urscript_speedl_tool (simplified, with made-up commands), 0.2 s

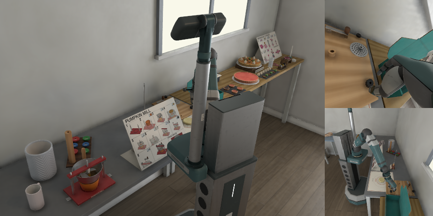R 227 981 1860, 0 100 0, 0 0 100, 24, tips 15 19 124, 15 74 125, 6 44 74. Base. Camera 1039, 1 48 87, 100 -2 0

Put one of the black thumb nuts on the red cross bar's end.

speedl(in_tool([0.000, 0.000, 0.015, 0.00, 0.00, 0.00]), a=5)
rq_move(191)
set_thumb([0.000, 0.000, 0.000])
set_index([0.000, 0.000, 0.000])
set_middle([0.000, 0.000, 0.000])
set_base([0.000, 0.000, 0.00])
